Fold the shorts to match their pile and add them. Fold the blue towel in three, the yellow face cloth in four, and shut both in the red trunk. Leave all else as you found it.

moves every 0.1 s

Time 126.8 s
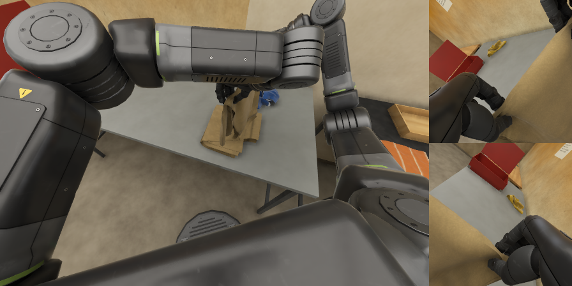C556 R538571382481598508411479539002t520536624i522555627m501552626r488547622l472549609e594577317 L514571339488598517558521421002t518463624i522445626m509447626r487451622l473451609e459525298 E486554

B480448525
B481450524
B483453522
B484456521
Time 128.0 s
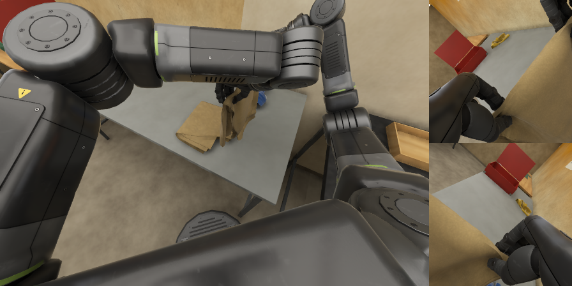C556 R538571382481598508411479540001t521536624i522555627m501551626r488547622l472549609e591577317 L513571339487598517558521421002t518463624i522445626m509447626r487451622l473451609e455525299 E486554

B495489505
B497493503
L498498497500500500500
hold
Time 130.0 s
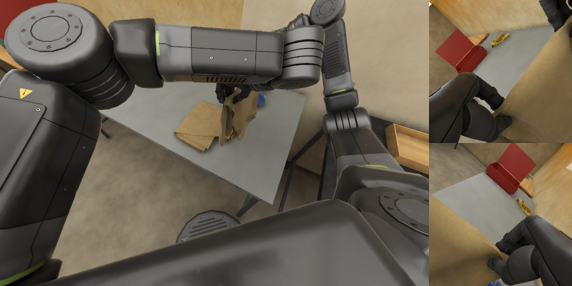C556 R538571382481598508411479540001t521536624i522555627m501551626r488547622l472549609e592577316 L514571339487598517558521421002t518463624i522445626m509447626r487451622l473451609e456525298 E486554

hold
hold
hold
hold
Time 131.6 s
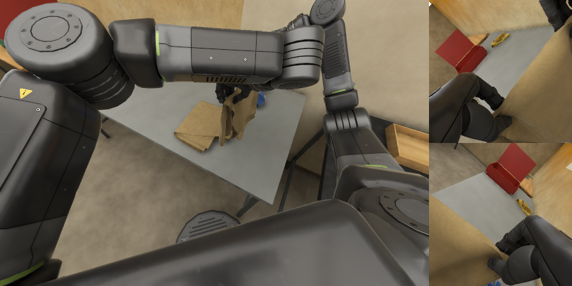C556 R538571382481598508411479540001t521536624i522555627m501551626r488547622l472549609e592577316 L514571339487598517558521421002t518463624i522445626m509447626r487451622l473451609e456525298 E486554

hold
hold
hold
hold
hold
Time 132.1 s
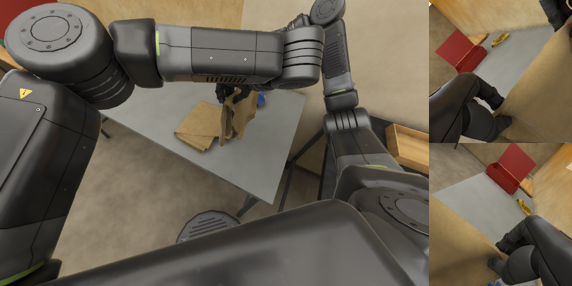C556 R538571382481598508411479540001t521536624i522555627m501551626r488547622l472549609e592577316 L514571339487598517558521421002t518463624i522445626m509447626r487451622l473451609e456525298 E486554

hold
hold
hold
R499505498 L499505498e502498499
R499512498 L498512498e503501500
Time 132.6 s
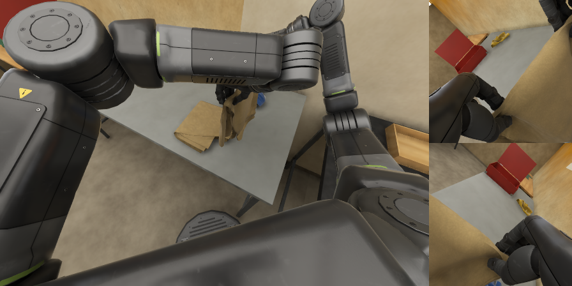C556 R538573382481598508411479540001t521536624i522555627m501551626r488547622l472549609e592578316 L514573339487598517558521421002t518463624i522445626m509447626r487451622l473451609e456525298 E486554

R498519498500499500500 L498519497500499500500e503508502
R497522499 L498522497e503511503
R497524499500498500500 L499524497500499499500
R496523499 L498523497
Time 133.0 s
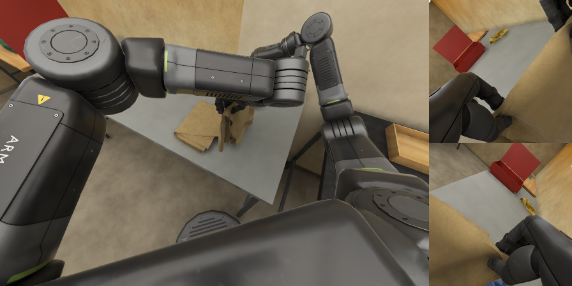C556 R537583382481598508410479538001t521536624i522555627m501551626r488547622l472549609e593583313 L513583339488598516559520422002t518463624i522445626m509447626r487451622l473451609e456529299 E486554

R496522500 L498523497500499500500
R495521501 L497522499500499500500
R493521502500499499500 L494521501e497518504
R490521504e497506499 L491520503499500499500e492524505
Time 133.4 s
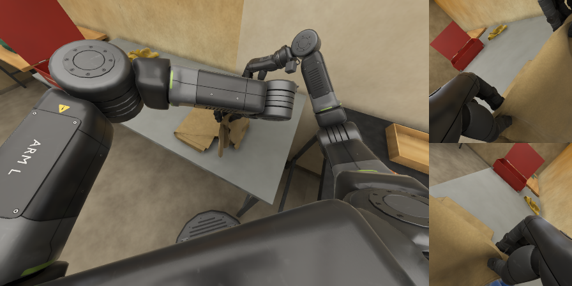C556 R535591383481598508409479537001t521536624i522555627m501551626r488547622l472549609e592587311 L512591339487598516560520422002t518463624i522445626m509447626r487451622l473451609e456535301 E486554

R487520506500500498500e491506501 L487520505e488526505
R486518507 L484519507499500499500e487522504
R484519507499500499500 L482519507499500499500e484520503
R484518508499500498500 L482518507e484521502
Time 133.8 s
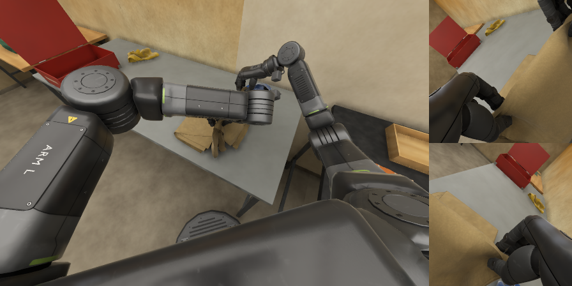C556 R529601386483598506409482537001t521536624i522555627m501551626r488547622l472549609e588590312 L506601342489598514560518422002t518463624i522445626m509447626r487451622l473451609e450545303 E486554

R484516508 L483517508499500499500e484520501
R484515508 L483516508e484521500
R484516508500500499500 L482515508499499499500e485522500
R483514508500500498500 L482515508e484518499
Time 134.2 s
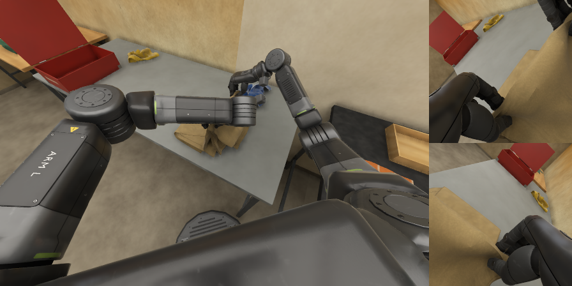C556 R522609390485599506409484537001t521536624i522555627m501551626r488547622l472549609e582591314 L499608346490599512561516422002t518463624i522445626m509447626r487451622l473451609e443554303 E486554

R483513508 L482513508499500499500e484518498
R485509508500501499500 L484510507e485517497
R487508506 L486508506499500499500
R490505504500500499500 L489506504
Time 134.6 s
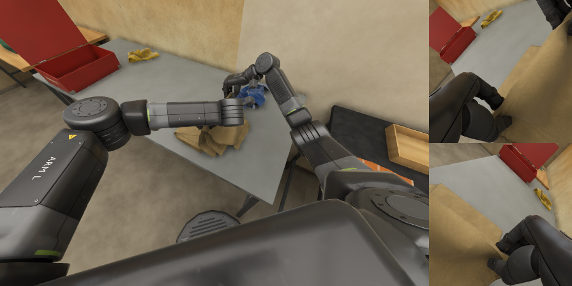C556 R516614393486599505409485538001t521536624i522555627m501551626r488547622l472549609e576591316 L494613349491599511561514422002t518463624i522445626m509447626r487451622l473451609e438560302 E486554

L493502502
R498499500
hold
hold
hold
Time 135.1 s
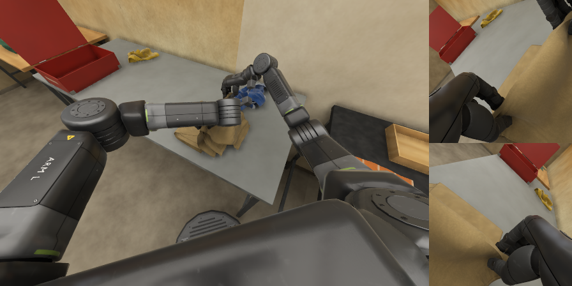C556 R515614394487599505408486538001t521536624i522555627m501551626r488547622l472549609e575591317 L493614350491599511560514422002t518463624i522445626m509447626r487451622l473451609e437561302 E486554

hold
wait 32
B502502500
B509509500
B519520500
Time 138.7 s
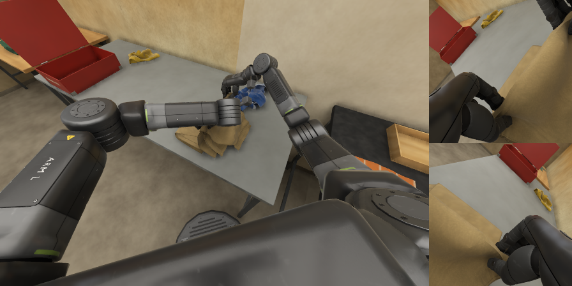C556 R515614394486599506408485538001t521536624i522555627m501551626r488547622l472549609e573591318 L492614350491599511560514422002t518463624i522445626m509447627r487451622l473451609e435561303 E486554

B528530500
B531533501
B527529501
B517518500
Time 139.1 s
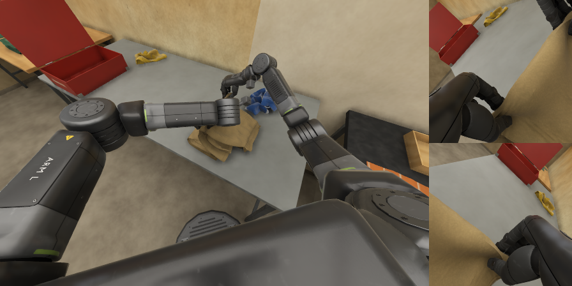C556 R515615393488599505408487537001t521536624i522555627m501551626r488547622l472549609e576591316 L493615350492599510561513422002t518463624i522445626m509447627r487451622l473451609e438561301 E486554

hold
hold
hold
hold
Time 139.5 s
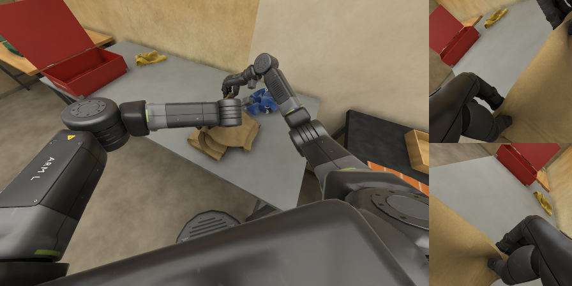C556 R515614394486599506408485538001t521536624i522555627m501551626r488547622l472549609e574591318 L493614350491599511560514422002t518463624i522445626m509447627r487451622l473451609e435561303 E486554

hold
hold
hold
hold
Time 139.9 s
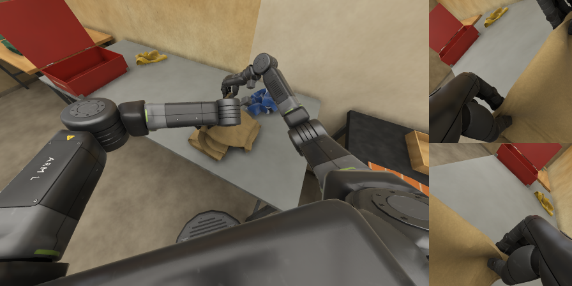C556 R516614394487599505408486538001t521536624i522555627m501551626r488547622l472549609e575591317 L493614350491599511560514422002t518463624i522445626m509447627r487451622l473451609e437561301 E486554

hold
hold
L499499499
R498499499
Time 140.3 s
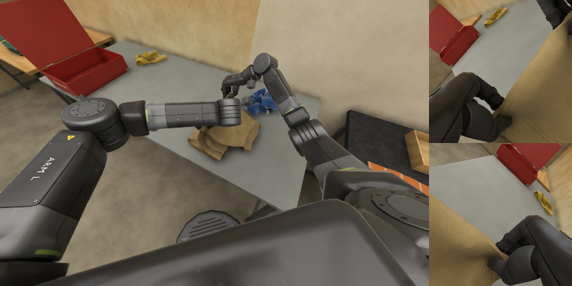C556 R515614394487599505408486538001t521536624i522555627m501551626r488547622l472549609e574591317 L493614350491599511560514422002t518463624i522445626m509447627r487451622l473451609e437561302 E486554

R496502500500500499500 L496502500
R494507502 L493506502499500499500
R492511504499500498500 L490511504
R490514505499500498500 L489515505498500498500e492513497
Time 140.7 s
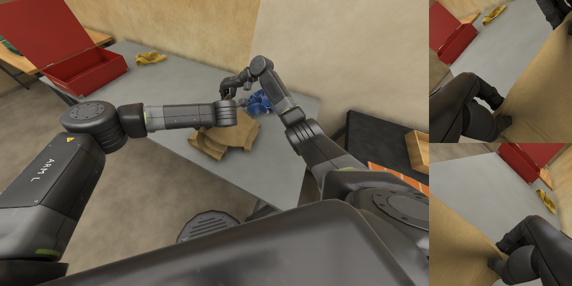C556 R513618395489599504408488538001t521536624i522555627m501551626r488547622l472549609e572591318 L490618351492599510560512421002t518463624i522445626m509447627r487451622l473451609e435562301 E486554

R489516505499500497500 L488517505498500498500e491520495
R489517505 L487517505498500498500
R489516505500500498500 L487517505
R489516505500500498500 L488517505499500499500
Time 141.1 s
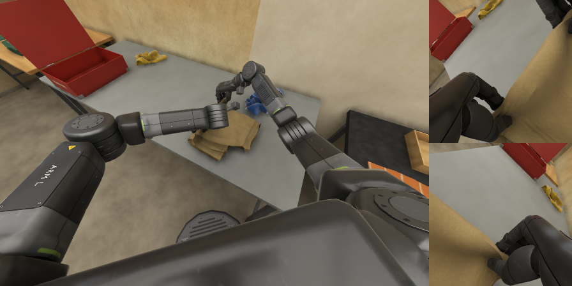C556 R509625397492600503408491538001t521536624i522555627m501551626r488547622l472549609e566591319 L486625353494600507561509421002t518463624i522445626m509447627r487451622l473451609e432569299 E486554

R489516505499500497500 L489517505498500498500
R490516505 L488517505
R491513504500500498500 L489514504499500499500
R494509502 L492509502499500499500
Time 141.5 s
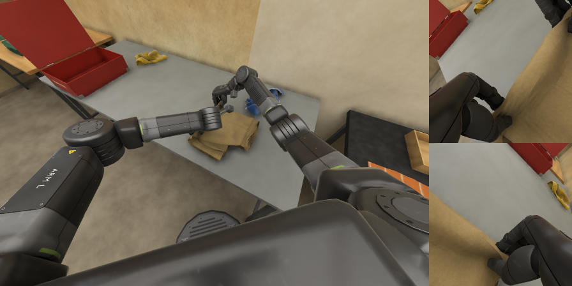C556 R505633400495600502407495537001t521536624i522555627m501551626r488547622l472549609e560590321 L482633356497600505561506421002t518463624i522445626m509447627r487451622l473451609e429573298 E486554

R496504500 L496505500
L498501499
R500499499
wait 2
R499499499 L498499499
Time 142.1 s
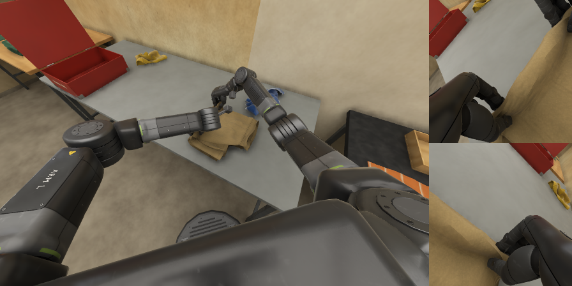C556 R505634400495600502407495538001t521536624i522555627m501551626r488547622l472549609e559590321 L482634356497600504561505421002t518463624i522445626m509447627r487451622l473451609e429573298 E486554

R498501500499500498500 L497501500499499499500
R496503501499500497500 L495504501498499498500
R495504501499500497500 L494505501497500498500
R495504501499500497500 L494505501497500498500
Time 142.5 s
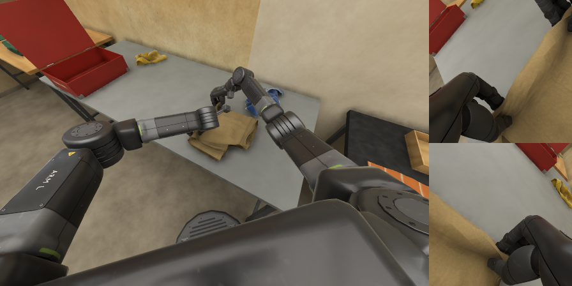C556 R504635400498600501407497538001t521536624i522555627m501551626r488547622l472549609e556588322 L481635357499600502561503421002t518463624i522445626m509447627r487451622l473451609e428574297 E486554

R497502500 L496502500
hold
hold
L499500499
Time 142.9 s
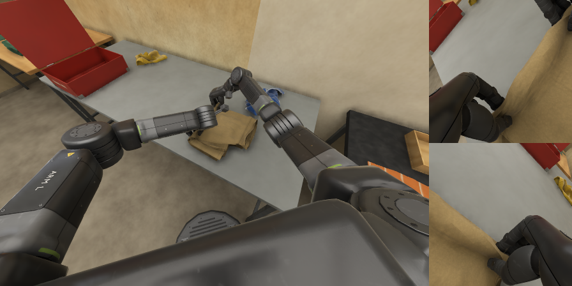C556 R503636401500600500407500537001t521536624i522555627m501551626r488547622l472549609e554587323 L480636357500600500561500421002t518463624i522445626m509447627r487451622l473451609e428574297 E486554

hold
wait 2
R498500500t500535482i497474488m503491495r499503501l499503501 L497499499t502466482i498519491m496512493r500498500l499497501
R497499501t497513494i499495497m502505499r499511501l497514502 L496499500t499488495i499501498m496497499r499488501l497489502
R496498501t495485501i500519500m501524501r499529502l498527502 L495499501t497516500i500484500m498478500r499472500l498470501
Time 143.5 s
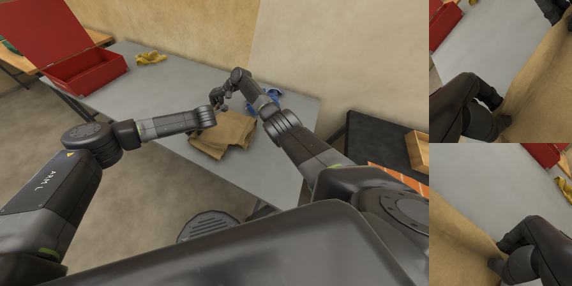C556 R502636401500600500407500537003t520537624i522556627m502554626r487551622l471554610e554586323 L480636357500600500561500421003t518462623i520443626m505446626r487448623l471447610e427574297 E486554

R496498501t495474501i499523499m501525500r500529501l500528500 L495499501t497527501i501480500m499471500r499471499l500469499
R496499501t495470501i499527498m503520499r501519499 L496498501t497531501i501474499m499476498r501480499l502478498
R496498501t497476499i499515498m502513499r501509498l502509498 L496498501t499522500i500484499m499488498r501490499l502490498
R496497500t498485497i500506499m501506499r501506498l502506498 L496498501t500507500i500493499m500497499
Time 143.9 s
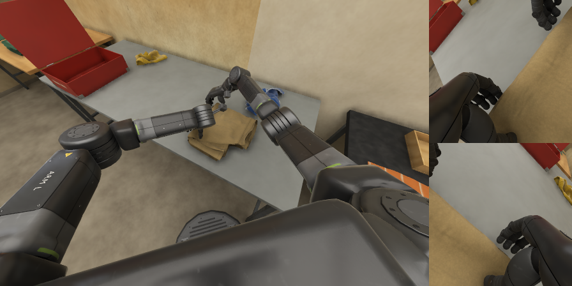C556 R501636402500600500407500538058t515509625i521583625m504580625r487579622l471581610e552585323 L478636358500600500561500421059t515491624i521416625m504417625r487419622l472416609e427574297 E486554

R496497500 L496498501t500499500i500501500l501498500
R497498500t500498499i500499500 L497498500t500496500
R497498500t501506501i500499500 L497498500
R496498500t501509502 L496497501
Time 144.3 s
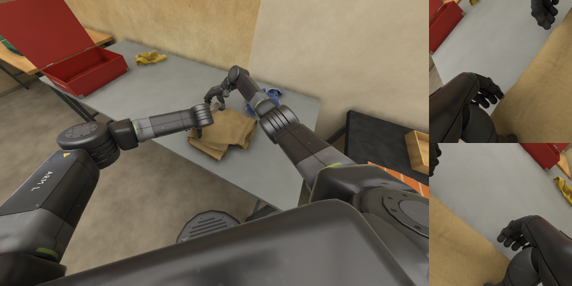C556 R500636403500600500407500538065t514503623i521583625m504583625r488583621l472585609e550584324 L477636359500600500561500421058t515490624i521417625m504417625r487417622l472414609e426574297 E486554

R496497500 L496497501
R496497500 L496498501
R496497500 L497498501
R496497500 L496497501
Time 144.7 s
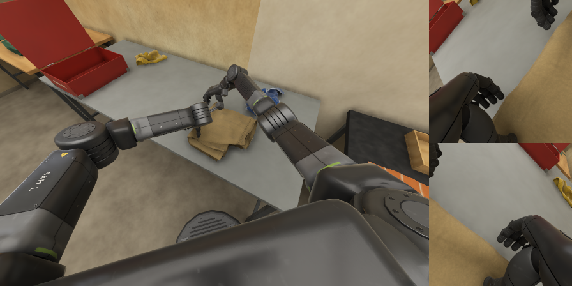C556 R498635403500600500407500538058t515509624i521583625m504583625r488583621l472585609e548582325 L476635360500600500561500421058t515490624i521417625m504417625r487417622l473414609e425574297 E486554

R497497500 L496497500
R497497500t500502500 L496497500
R496497500 L497498501
R496497500 L497497501
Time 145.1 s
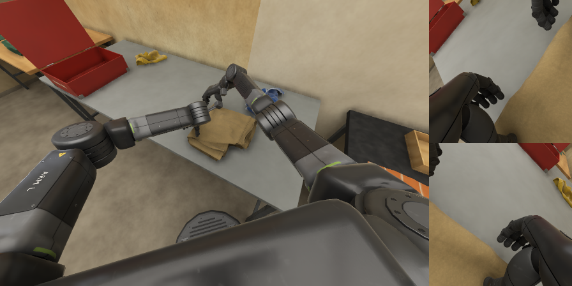C556 R497635404500600500407500538058t515509624i521583625m504583625r488583621l472585609e546580325 L474635360500600500561500421058t515490624i521417625m504417625r487417622l473414609e424573297 E486554

R496497500 L497497500
L497498500
R499497499 Le500496501
hold
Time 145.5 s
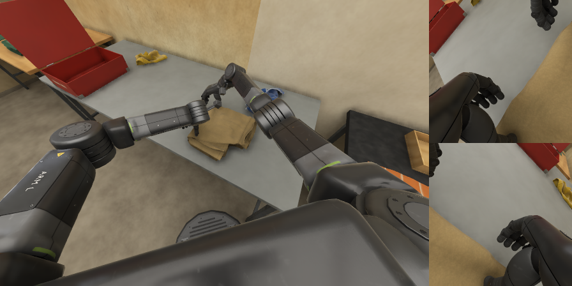C556 R496634404500600500407500538057t515511624i521583625m504583625r488583621l472585609e545579325 L474634361500600500561500421058t515490624i521417625m504417625r487417622l473414609e424573297 E486554

hold
R500499498
hold
L499499498
R499499497
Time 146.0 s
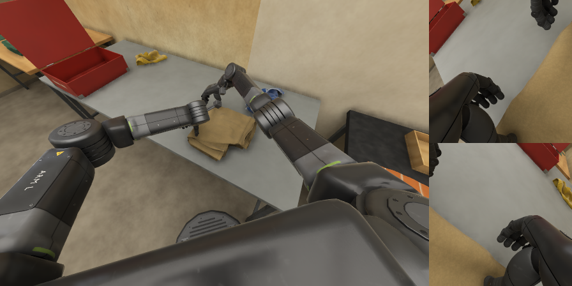C556 R496634405500600500407499538057t515511624i521583625m504583625r488583621l472585609e545579326 L473634361500600500561500421058t515490624i521417625m504417625r487417622l473414609e424572297 E486554

hold
hold
hold
R500487497500501500500 L496487499500504500500
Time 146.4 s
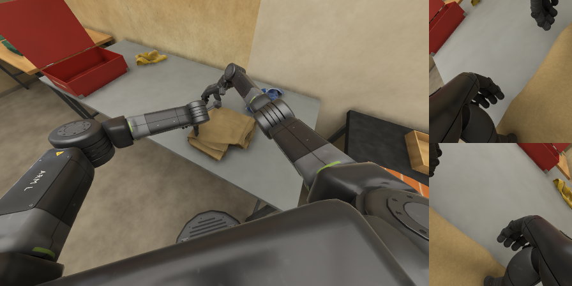C556 R496634404500600500407500538057t515511624i521583625m504583625r488583621l472585609e545579325 L473634361500600500561500421058t515490624i521417625m504417625r487417622l473414609e423572297 E486554

R500475495500502500500 L492476499500507500500
R502468492500502499500 L489467499500510500500
R503468491500503499500 L487467499500512500500
R506471492500506500500 L485471500500513500500
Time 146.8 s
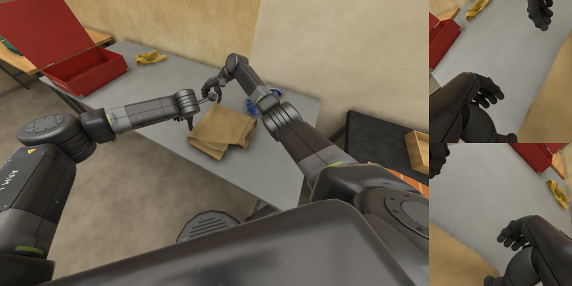C556 R497621402500600501409500542057t515511624i521583625m504583625r488583621l472585609e552582325 L469621361500600500548500412058t515490624i521417625m504417625r487417622l473414609e415566295 E486554

R509479492500509501500 L485479500500513500500
R513483491500510501500 L485483500500514500500e477487491
R516484490500510500500 L485484499500514500500e478487491
R518485488499510500500 L485485499500513500500
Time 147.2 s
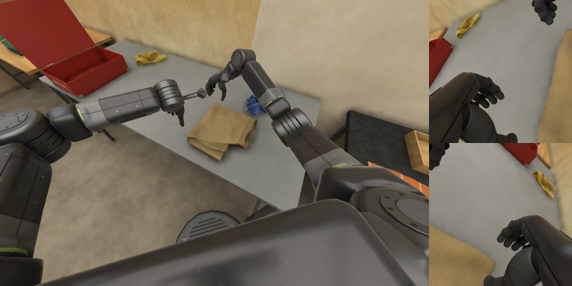C556 R503614399500600501416500554057t515511624i521583625m504583625r488583621l472585609e561585323 L462614361500600500530500405058t515490624i521417625m504417625r487417622l473414609e406560292 E486554

R521486487499510500500 L485486499500513500500
R524486486500510500500 L485486499500514499500
R527488484500510500500e530505490 L485488499500514499500
R530489482500510500500 L485489499500513500500
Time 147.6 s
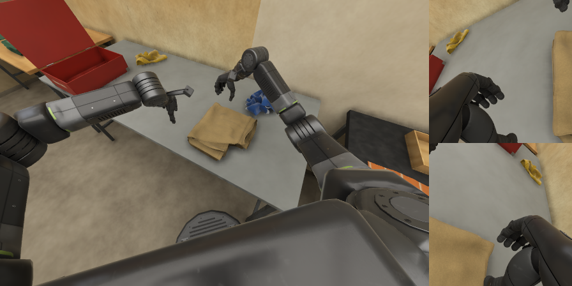C556 R514609393500600501425499566057t515511624i521583625m504583625r488583621l472585609e572589319 L456609361500600500510500401058t515490624i521417625m504417625r487417622l473414609e397558287 E486554

R532489481500510500500 L485489500500513500500
R535491480499510500500 L486490500500513500500
R538491478499510500500 L485491499501514500500
R541492477499510500500 L485492499501514500500
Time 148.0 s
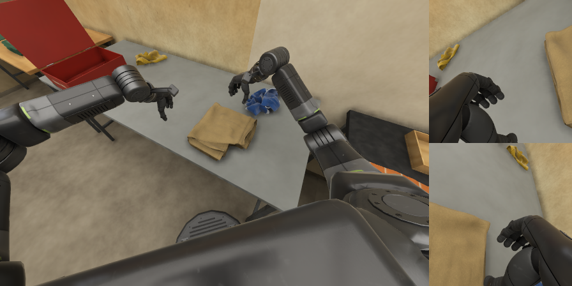C556 R529606385500600500436500577057t515511624i521583625m504583625r488583621l472585609e587591312 L450606361500600500490500400058t515490624i521417625m504417625r487417622l473414609e391556282 E486554

R543493476500510500500 L484493499500513500500
R546494474500510499500 L484494499500513500500
R548495473499510499500 L485495499500514499500e490497490
R546496474499509500500 L486497499500513500500e492497492
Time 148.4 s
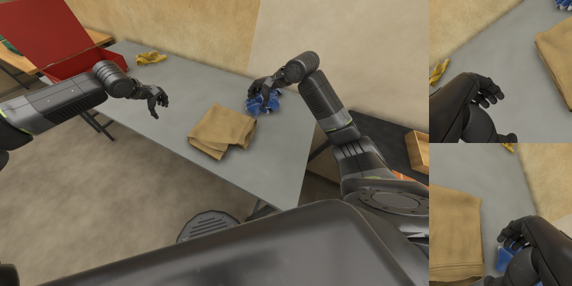C556 R549604374500600500448500585057t515511624i521583625m504583625r488583621l472585609e603591301 L444604361500600500471500404058t515490624i521417625m504417625r487417622l473414609e386555278 E486554

R543497476500508500500 L487498499500511500500
R536499480500507500500 L489499498500509500500
R527498485499505500500 L492498499500506500500
R515499491 L495499499500504500500
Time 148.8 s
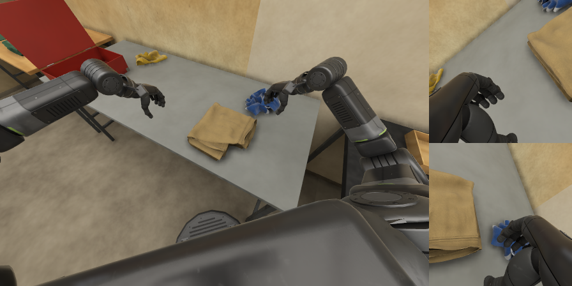C556 R563604367500600500456500590057t515511624i521583625m504583625r488583621l472585609e616587289 L440603361500600500460500408058t515490624i521417625m504417625r487417622l473414609e384555276 E486554

hold
hold
L499499499
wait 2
R499498499
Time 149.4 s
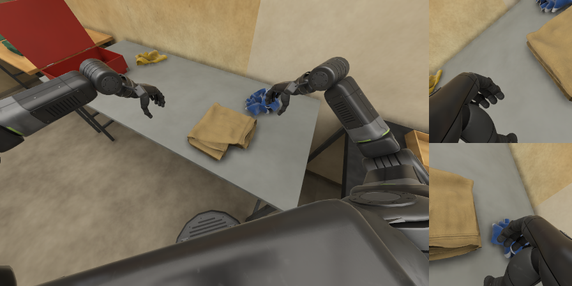C556 R563604367500600500456500590057t515511624i521583625m504583625r488583621l472585609e617586288 L440603361500600500459500409058t515490624i521417625m504417625r487417622l473414609e384555275 E486554

hold
hold
hold
hold
B503504496
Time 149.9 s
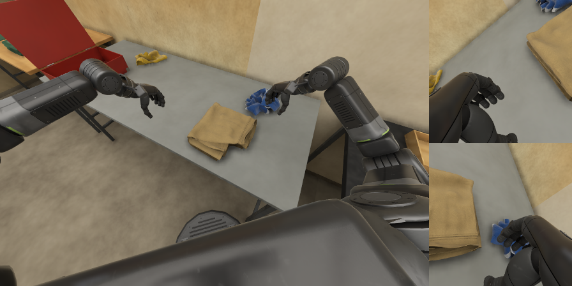C556 R563604367500600500456500590057t515511624i521583625m504583625r488583621l472585609e616586288 L440603361500600500459500409058t515490624i521417625m504417625r487417622l473414609e384555275 E486554

B508510489
B513516481
B518523474
B524529467
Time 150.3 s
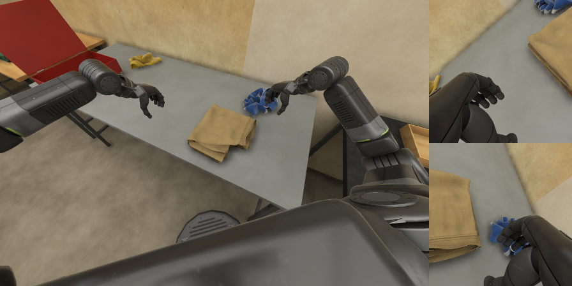C556 R562603367500600500456500590057t515511624i521583625m504583625r488583621l472585609e617586289 L439603361500600500459500409058t515490624i521417625m504417625r487417622l473414609e384555273 E486554

R498499500 B530535460
B533539454
B537544449
B540547445
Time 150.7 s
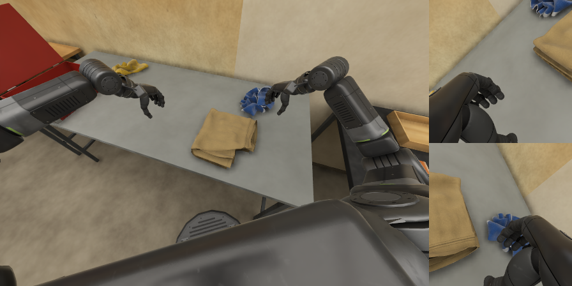C556 R563603367500600500456500590057t515511624i521583625m504583625r488583621l472585609e618586290 L440603361500600500459500409058t515490624i521417625m504417625r487417622l473414609e386555272 E486554

B543550441
B545552438
B547553436
B547553436
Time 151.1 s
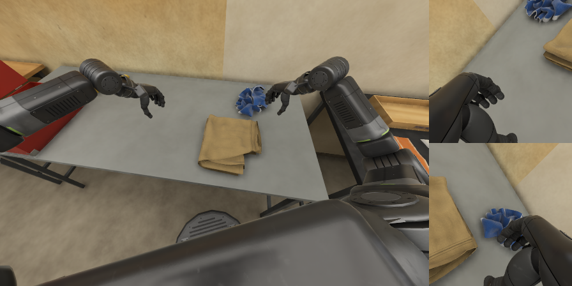C556 R563603367500600500456500590057t515511624i521583625m504583625r488583621l472585609e619586290 L440603361500600500459500409058t515490624i521417625m504417625r487417622l473414609e387555271 E486554

B546553437
B545552438
B544551440
B541548444
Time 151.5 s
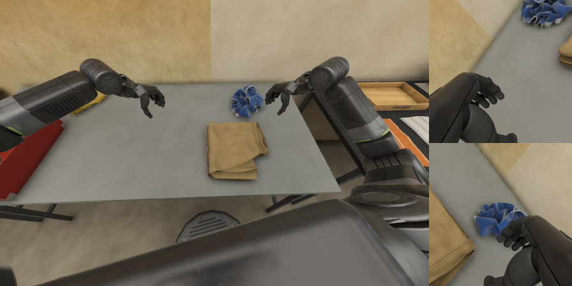C556 R563603367500600500456500590057t515511624i521583625m504583625r488583621l472585609e617586288 L440603361500600500459500409058t515490624i521417625m504417625r487417622l473414609e384555276 E486554

B538545448
B534540453
B530536458
B525530465
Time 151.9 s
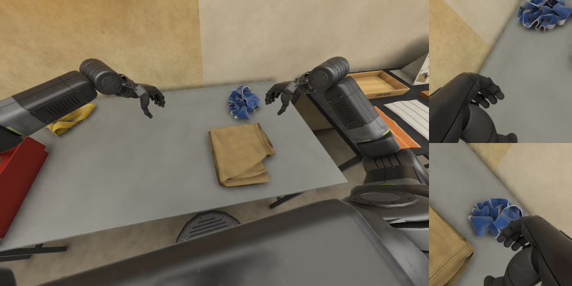C556 R563603367500600500456500590057t515511624i521583625m504583625r488583621l472585609e619586288 L440604361500600500459500409058t515490624i521417625m504417625r487417622l473414609e386555272 E486554

B520524472
B514517480
B509512487
B504505494
